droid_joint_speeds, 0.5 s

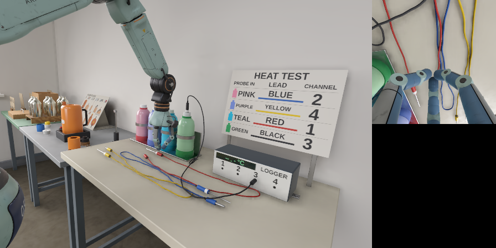R joints -12 40 96 2 36 -141, 508 121 92, 1 5 -100, -88 48 1, 4, tips 0 -13 146, 7 4 147, -8 3 146. Torso joints 282. Base. Camera 97 -516 345, 63 75 -20, 77 -64 6

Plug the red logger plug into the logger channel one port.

[-0.03, -0.07, 0.05, -0.01, 0.01, -0.02, 0.79, 0.000, -0.023, -0.028, 0.029, 0.016, -0.027, -0.030, 0.017, -0.027, 0.000, 0.000, 0.000, 0.000]
